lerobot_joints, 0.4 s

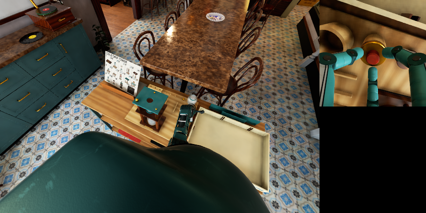R joints -19 20 63 -22 -43 -148, 548 130 86, 7 0 -100, -100 3 -7, 38, tips 0 -27 152, 24 14 152, -23 14 152. Torso joints 834. Base. Head 38 59. Camera 84 42 934, 41 32 -85, 62 -79 0
{"j1.pos": -19.1, "j2.pos": 19.7, "j3.pos": 63.0, "j4.pos": -21.5, "j5.pos": -42.7, "j6.pos": -148.2, "grip.pos": 26, "thumb_x.pos": 0.0, "thumb_y.pos": -27.3, "thumb_z.pos": 152.4, "index_x.pos": 23.8, "index_y.pos": 13.7, "index_z.pos": 152.4, "middle_x.pos": -23.5, "middle_y.pos": 13.5, "middle_z.pos": 152.4, "t1.pos": 834.2, "forward.pos": 0.0, "left.pos": 0.0, "turn_left.pos": 0.0, "pan.pos": 38.1, "tilt.pos": 58.6}

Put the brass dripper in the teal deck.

{"j1.pos": -19.1, "j2.pos": 19.8, "j3.pos": 62.3, "j4.pos": -21.8, "j5.pos": -42.1, "j6.pos": -147.9, "grip.pos": 17, "thumb_x.pos": 0.0, "thumb_y.pos": -19.3, "thumb_z.pos": 152.4, "index_x.pos": 16.8, "index_y.pos": 9.7, "index_z.pos": 152.3, "middle_x.pos": -16.5, "middle_y.pos": 9.5, "middle_z.pos": 152.4, "t1.pos": 834.2, "forward.pos": 0.0, "left.pos": 0.0, "turn_left.pos": 0.0, "pan.pos": 38.0, "tilt.pos": 58.6}
